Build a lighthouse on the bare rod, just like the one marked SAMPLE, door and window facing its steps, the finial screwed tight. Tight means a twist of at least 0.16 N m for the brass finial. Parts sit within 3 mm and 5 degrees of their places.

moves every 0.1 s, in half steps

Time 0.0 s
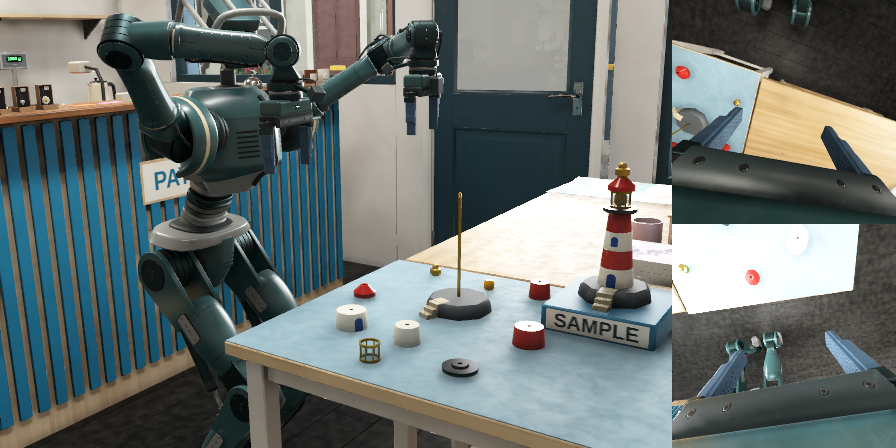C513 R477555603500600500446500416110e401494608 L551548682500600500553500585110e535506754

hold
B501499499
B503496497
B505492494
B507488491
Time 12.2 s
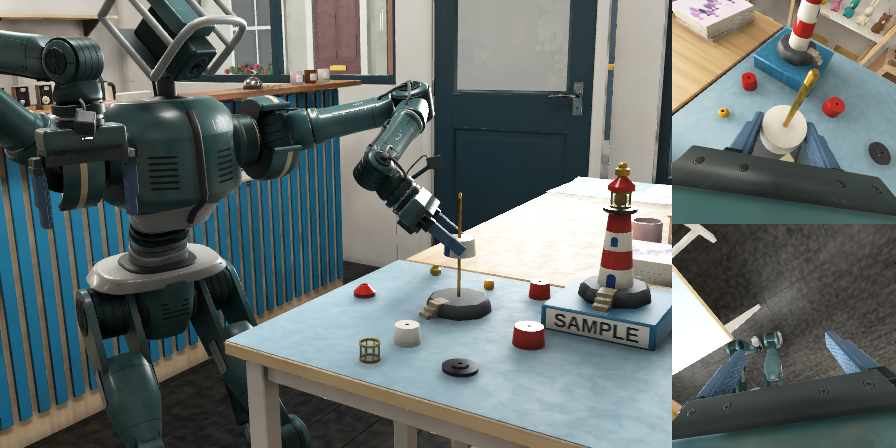C513 R412555504500600500419500442110e345494537 L557592579574564480475500403056e542532656

L500586500
L500568500
L500548500500502500500
L499530498
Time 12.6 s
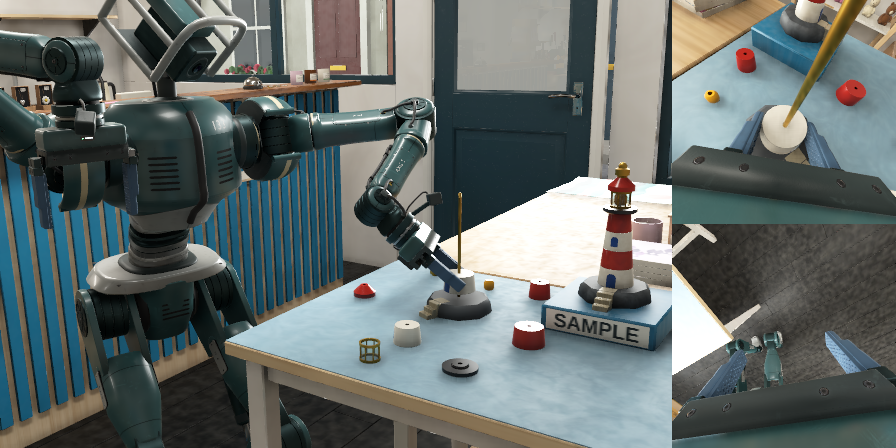C513 R412555504500600500419500442110e345494537 L558608579574564480474500403056e543540652

L500518500
Le500510500
L500502500
hold
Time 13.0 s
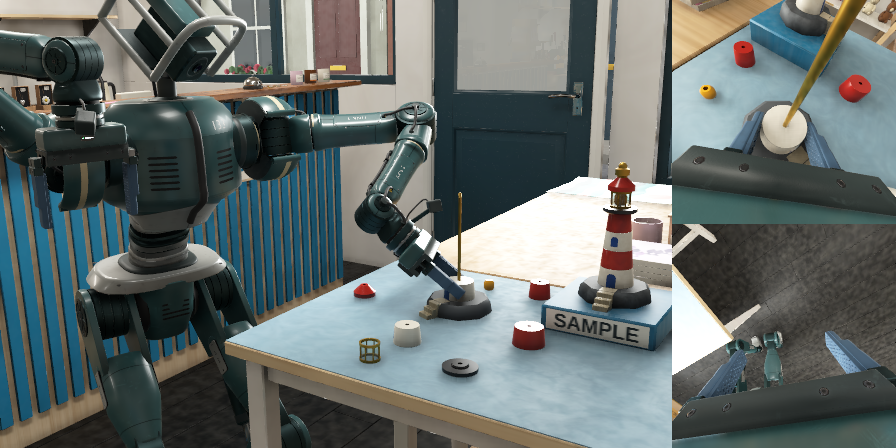C513 R412555504500600500419500442110e345494537 L557610579574564480474500403056e543542652

hold
L500500500500500500518
hold
hold
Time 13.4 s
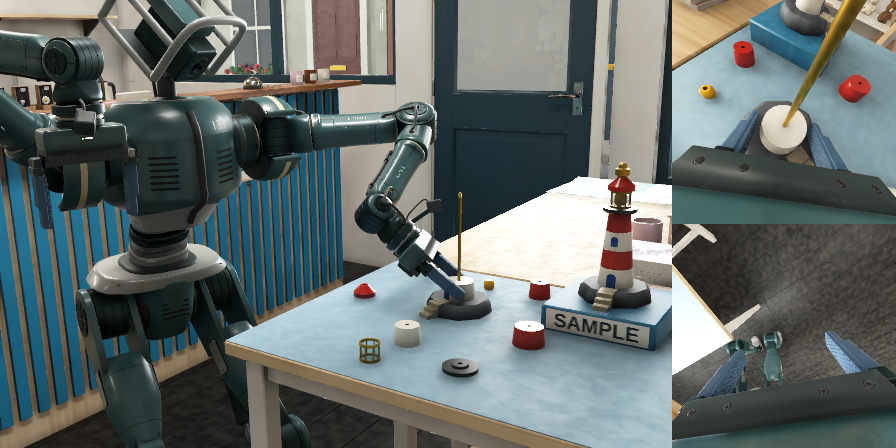C513 R412555504500600500419500442110e345494537 L557610579574564480474500404072e543542652

hold
hold
hold
L492496502
L479490507
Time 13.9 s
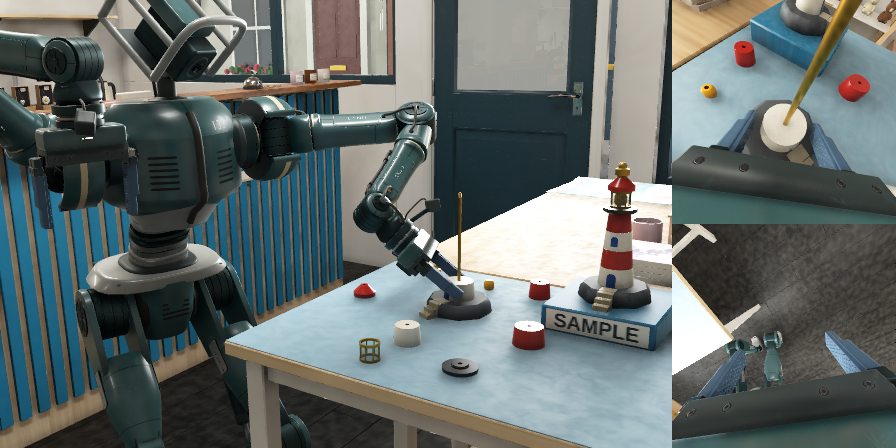C513 R412555504500600500419500442110e345494537 L556610580574564480474500403074e543542652

L459482512
L435474518
L425466507500498500500
L429458480
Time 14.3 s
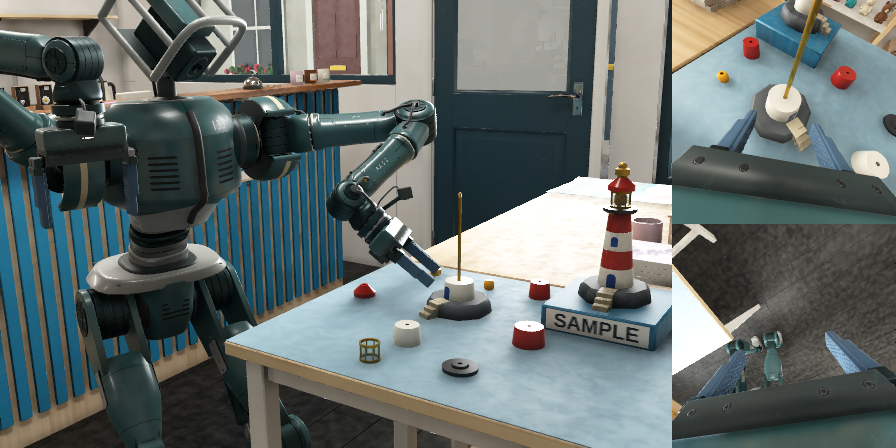C513 R412555504500600500419500442110e345494537 L542603581574564480474499403074e543540649

L451460444500496500500
L480468409500494500500
L506474389500492500500
L523476384500492500500e468486413
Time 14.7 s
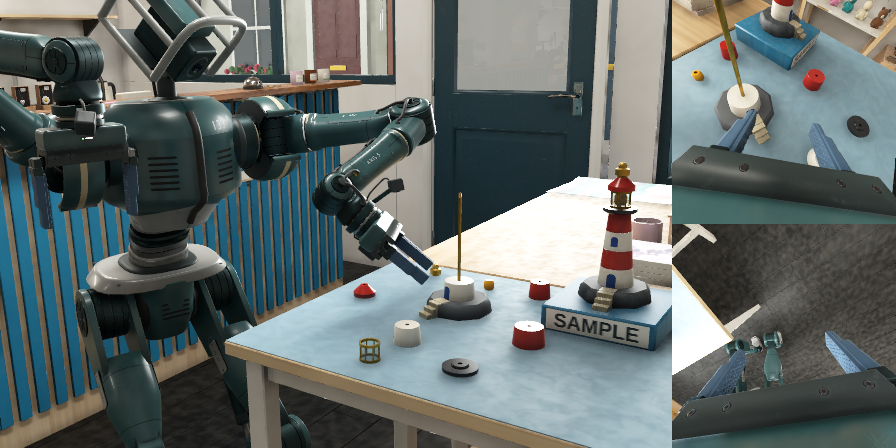C513 R412555504500600500419500442110e345494537 L539596561575564484479500402074e539538631

L544484394500494500500
L569492408500494500500
L591504428500494500500
L608512448500494500500
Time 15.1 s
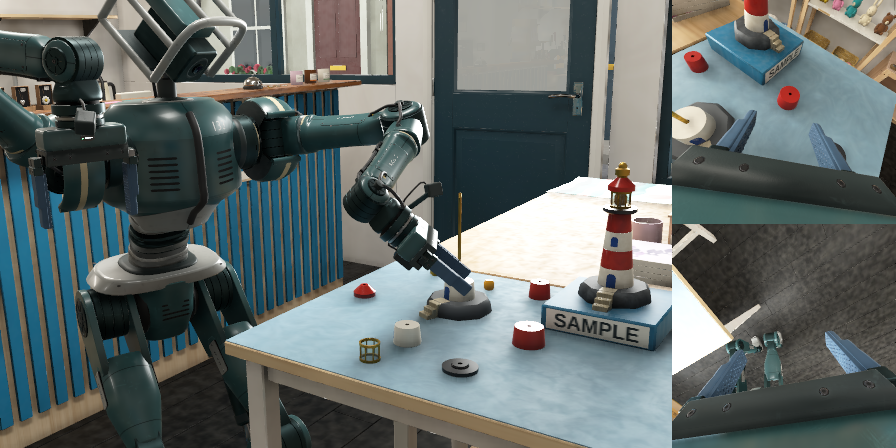C513 R412555504500600500419500442110e345495537 L556596543576564489485500401074e534538618

L612522464498496501500
L605530473497496499500
L580536481
L545538490499500498500e493520486
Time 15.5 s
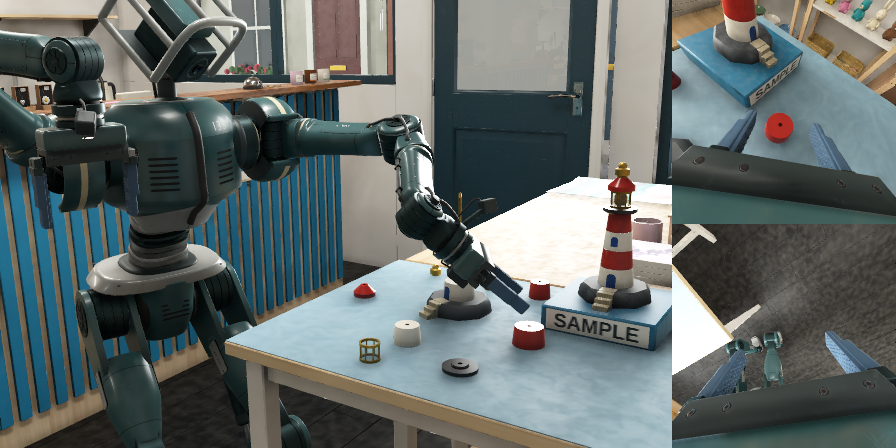C513 R412555504500600500419500442110e345495537 L575602537576564491488500401074e532544614

L519528497
L505512502
L501504502
hold
hold
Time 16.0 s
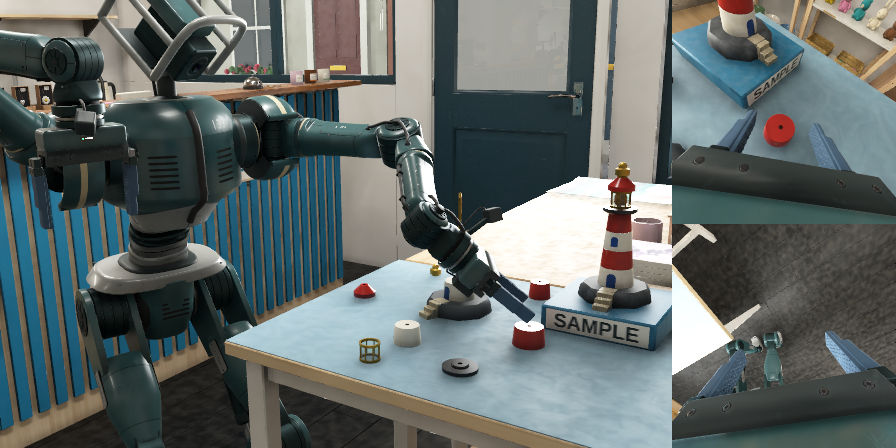C513 R412555504500600500419500442110e345494537 L576605537576564491488500401074e531546613

L509514500
L515528499
L513540500
L511544499
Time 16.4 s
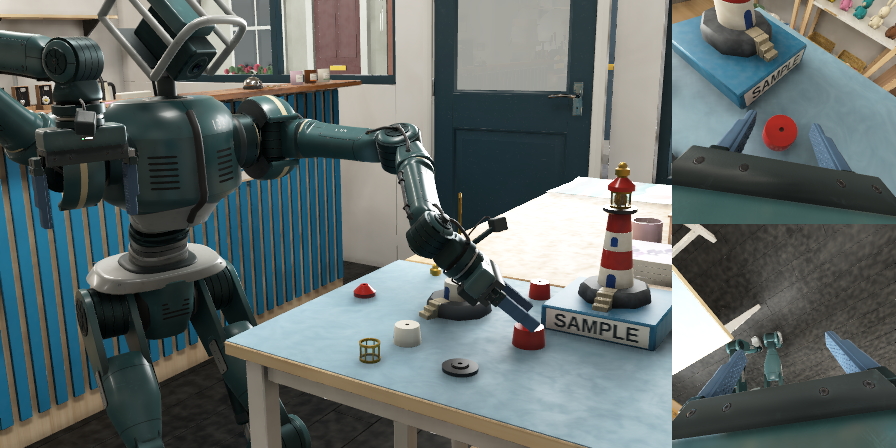C513 R412555504500600500419500442110e345494537 L579610537576564491488500401074e531549612

L506540499500498500500
L502532499
L498516501
hold
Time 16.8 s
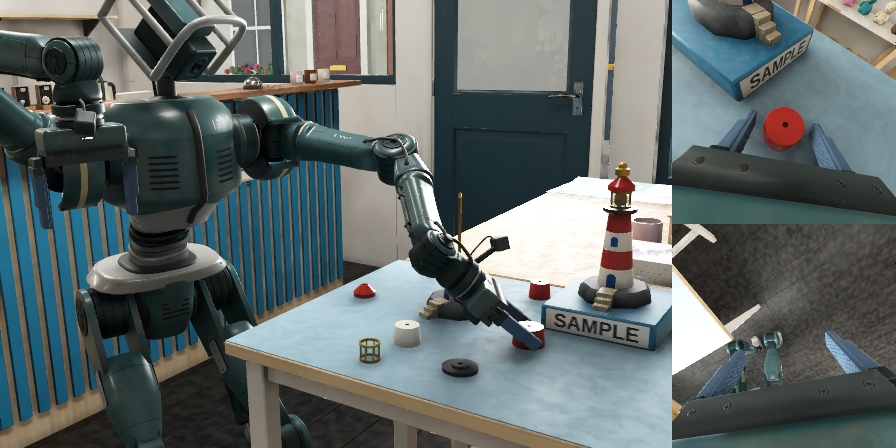C513 R412555504500600500419500442110e345494537 L579617537576564491489500401074e529553611

hold
L502500499
hold
hold
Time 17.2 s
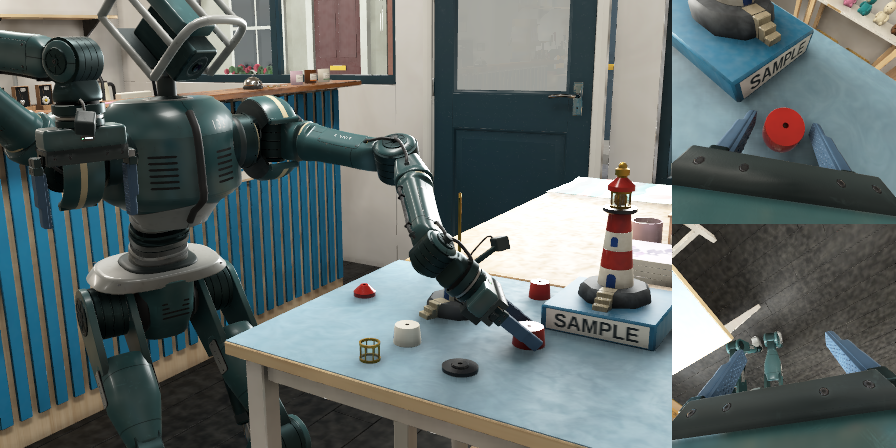C513 R412555504500600500419500442110e345494537 L580617537576564491489500401074e529553611

L498500501500500500460
L500500500500500500460
L500500500500500500460
L500500500500500500460
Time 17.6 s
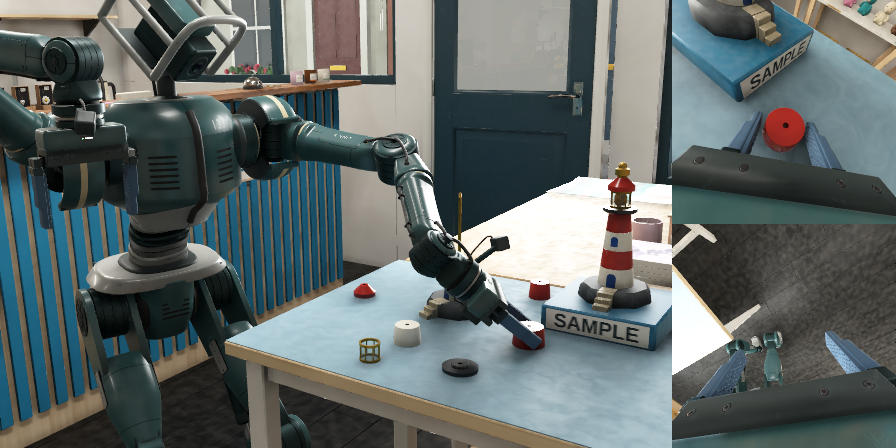C513 R412555504500600500419500442110e345494537 L580617537576564491489500401054e529553611

L500500500500500500460
L500500500500500500490
L500498500500500500490
L500484500502500499490
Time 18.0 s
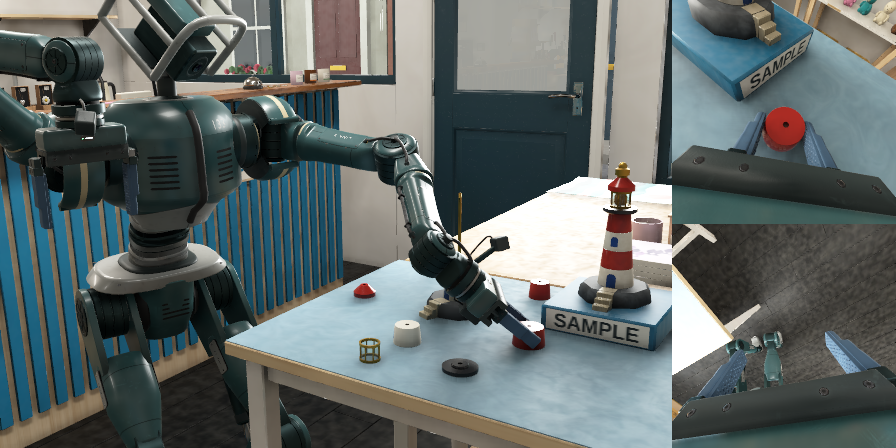C513 R412555504500600500419500442110e345494537 L579617537576564491489500401050e529553611

L501464502
L497434506
Re498500501 L493408513e519442528
L488390524e522432543
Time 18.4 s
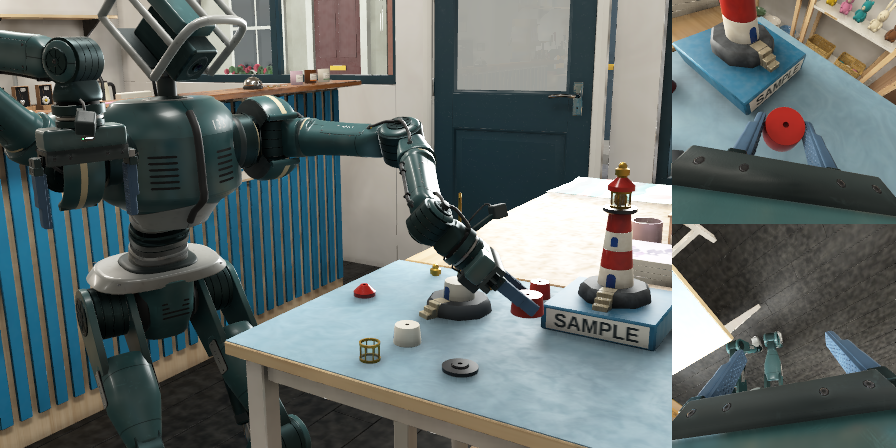C513 R412555504500600500419500442110e345494537 L578600539576564491488500401050e532546614

L483384536500500500500e523432553
L477386546e521436557
L474390554e516438561
L472392559
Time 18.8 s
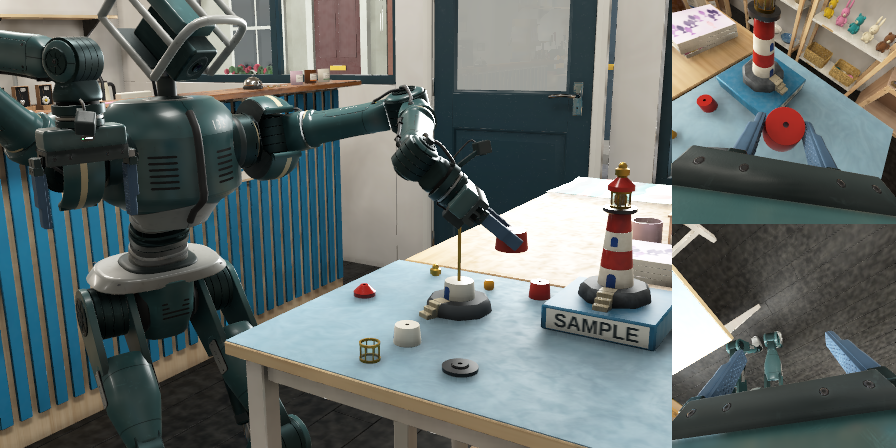C513 R412555504500600500419500442110e345494537 L573576550576564491488500401050e537531627

L469396566
L463410576
L459428586
L455458591
